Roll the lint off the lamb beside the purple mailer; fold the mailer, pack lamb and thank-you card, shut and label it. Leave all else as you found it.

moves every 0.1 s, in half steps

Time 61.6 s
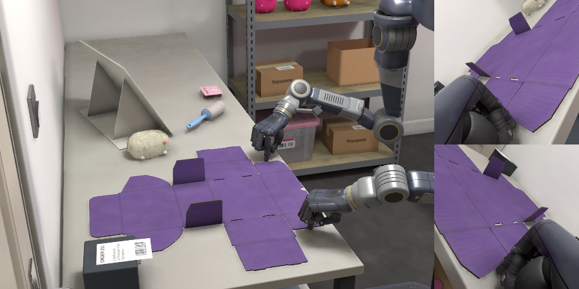C525 R532699650476594475436466431000t521544580i518544623m506543574r490540566l477539559e630687678 L553699554468594514586535463000t521456580i517453624m506457575r490460566l478461560e666676532

R505500495496500499500 L500502510502502498500e499498496
R503500496482498497500 L503502509516502503500i500498501e507488483
R502498498471498493500i499504502 L503502505530502505500e515478472
R502496500465498492500i499505502 L504500503535500506500e515478474
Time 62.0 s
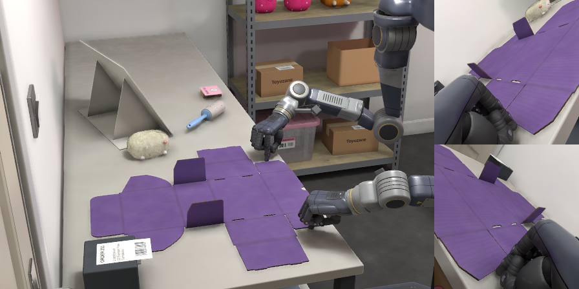C525 R532699650477592468435462434000t521543581i518543623m506543574r490540566l477539559e630687678 L553699554467592520586539465000t521456580i518456623m506457575r490460566l478461560e668673528

R502494498463500491500 L504496503537500507500i499494502e511486486
R502494498461500491500i499508503 L502494502537500507500e506498499
R503492496465498494500i498509503 L501490504535502508500e503504509
R503486492478498496500i498510503 L500484510523502506500e500498498
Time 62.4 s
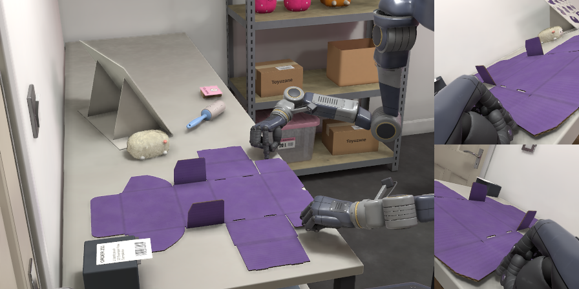C525 R532697650483580443432448448000t521544580i518543623m506543574r490540566l477539559e630687681 L553698554462580546583552479000t521456580i518457623m506457575r490460566l478461560e670671527

R504478487i498511503 L499478516i499493503e500486480
R508472479504500501500 L498472524496502499500i499492503e494468454
R509468473514500502500 L497468530487502496500i498490503
R508468465520498504500 L497466538481502495500i498489504
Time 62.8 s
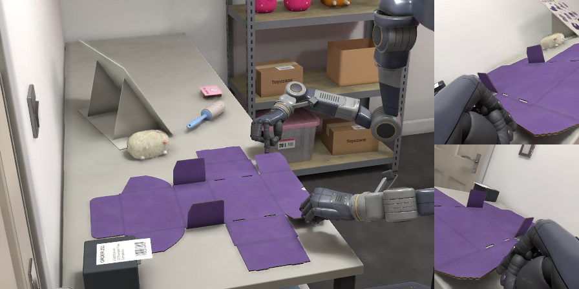C525 R533692649482581444432449448000t521544580i518545624m506543574r490540566l477539559e630687681 L553693555462580545583551479000t521456580i518457623m506457575r490460566l478461560e669664518

R507470459524496504500i498510503 L494466544476502496500i498489503e466450441
R510468457526498505500i499509503 L492464545474500495500i499492502e454460453
R512466455525500507500i500501500 L491464549474500495500i500501500e449494481
R513474451519502505500i501495499 L490472553480500498500e451530512
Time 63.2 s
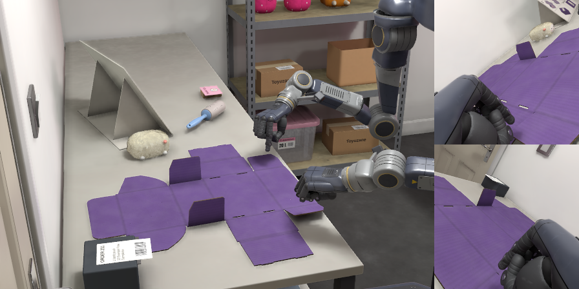C525 R535685639480590461435458437000t521544580i517553626m506543574r490540566l477539559e627686685 L551686565467590528585542468000t521456580i516445626m506457575r490460566l478461560e660657508

R513484451512502502500 L491482549488498500500i501507498
R512494457494500499500 L492492543504498501500
R511502463476500496500 L493502537522500504500
R510514465467500494500 L493516537531500508500
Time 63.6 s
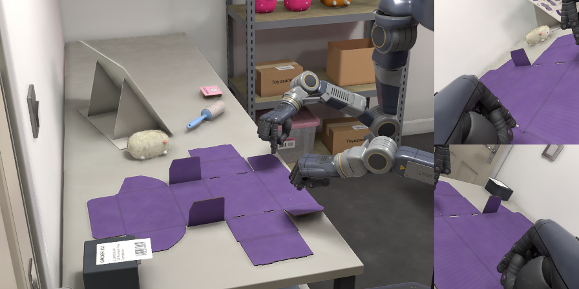C525 R537684629480589458434457439000t521544580i517548625m506543574r490540566l477539559e629687680 L549684575466589531585543470000t521456580i517452625m506457575r490460566l478461560e655664513

R509524463465500494500 L493524537535500508500
R509530461467500494500e530490379 L495528540535500508500
R509532463470500495500e523484396 L494534535531500508500
R508534469480500496500e516484434 L495538530520500504500
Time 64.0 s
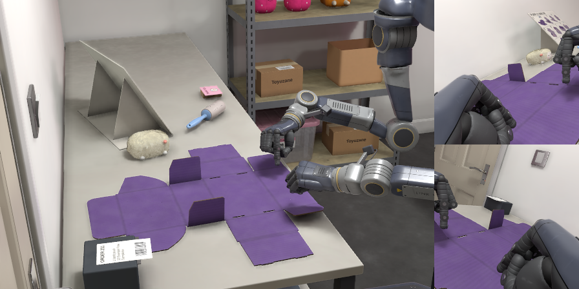C525 R539689620484576437432446451000t521544580i517548625m506543574r490540566l477539559e635686655 L547690584461576552582554482000t521456580i517452624m506457575r490460566l478461560e654663512

R508538477492500499500e513488462 L496536524508498501500
R507536485e508492477 L498534522
R505526493500500500500e504496489 L501526514
R501492506e495504507 L503492496
